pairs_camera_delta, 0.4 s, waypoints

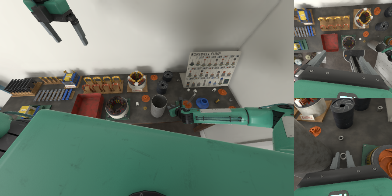R 183 68 772, -26 -19 95, 92 -33 19, 20. L -307 -233 395, 0 50 86, 98 15 -9, 110. Base. Camera 749, 0 -50 -86

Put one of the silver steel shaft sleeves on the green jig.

R: position x=+16 y=-47 z=-77 rotation rx=+0.1 ry=+0.0 rz=+0.0 grip=-9 | L: position x=+0 y=+0 z=+0 rotation rx=+0.1 ry=+0.0 rz=+0.0 | base forward=+0 left=+0 turn_left=+0.0
